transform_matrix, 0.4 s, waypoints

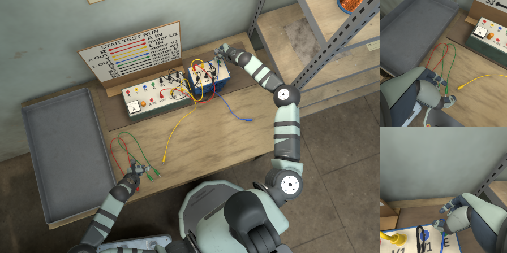R 678 -401 986, 30 49 -82, 60 -77 -23, 11, tips 12 23 105, 13 56 105, 5 36 63, -8 34 56. L 428 150 1012, -7 -75 -66, -56 -51 65, 18, tips 13 -18 104, 12 -61 106, 5 -36 62, -8 -34 55. Base. Camera 210 71 2268, 20 -13 -97, -58 -82 0
right matrix: 0.741 0.600 0.302 0.678 0.423 -0.766 0.485 -0.401 0.522 -0.232 -0.821 0.986; gripper: 0.011; thumb: 0.012 0.023 0.105; index: 0.013 0.056 0.105; middle: 0.005 0.036 0.063; ring: -0.008 0.034 0.056
left matrix: 0.825 -0.562 -0.066 0.428 -0.411 -0.515 -0.752 0.150 0.389 0.647 -0.656 1.012; gripper: 0.018; thumb: 0.013 -0.018 0.104; index: 0.012 -0.061 0.106; middle: 0.005 -0.036 0.062; ring: -0.008 -0.034 0.055
base: 0.000 0.000 0.000

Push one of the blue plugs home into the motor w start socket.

right matrix: 0.659 0.726 0.195 0.661 0.586 -0.659 0.471 -0.393 0.471 -0.196 -0.860 1.045; gripper: 0.018; thumb: 0.013 0.019 0.104; index: 0.012 0.060 0.105
left matrix: 0.824 -0.562 -0.065 0.428 -0.411 -0.514 -0.753 0.150 0.390 0.648 -0.655 1.012; middle: 0.005 -0.036 0.063
base: 0.000 0.000 0.001
